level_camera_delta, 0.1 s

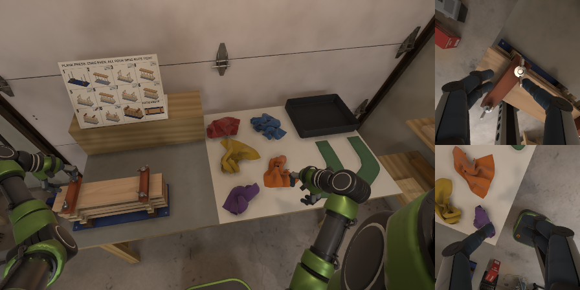R 302 725 342, -3 99 14, 58 13 -80, 46, tips 0 -32 145, 12 31 146, -12 31 147. L -591 750 390, 0 100 0, 77 0 64, 46, tips 0 32 145, 12 -31 146, -12 -31 146. Base. Camera 977, 0 79 61, 100 0 0

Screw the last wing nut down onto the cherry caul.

R500500500500500500499t500501500i500500500m500500500 L482500487500500500499t500500500i500500500m500500500 B500500500
